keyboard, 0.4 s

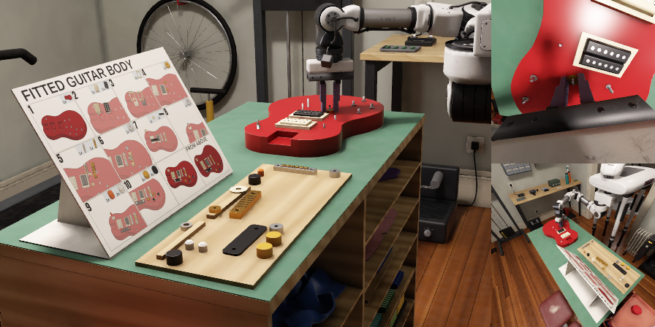R 195 396 1568, 0 100 0, -100 0 -3, 19. Base. Camera 1335, -2 32 95, 100 5 0

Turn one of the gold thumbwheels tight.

> e47 x10
